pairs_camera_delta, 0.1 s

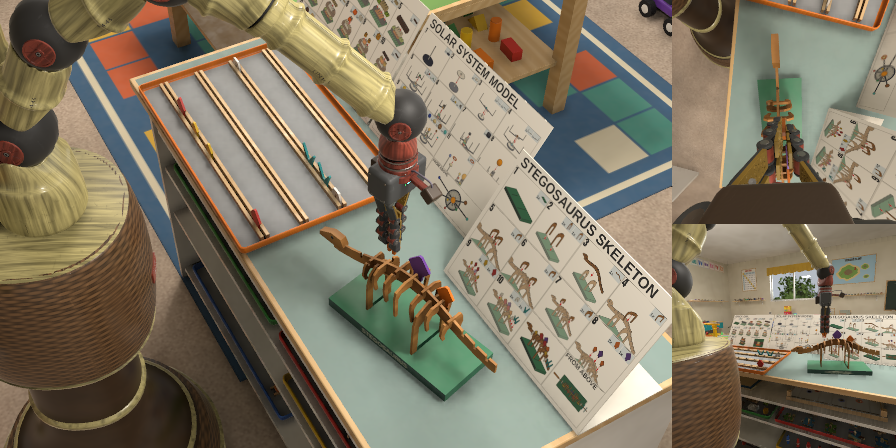R 100 21 1678, 0 68 73, 73 -50 47, 4. Camera 1466, -1 -67 -74

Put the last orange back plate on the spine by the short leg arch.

position x=+1 y=+11 z=+12 grip=-4
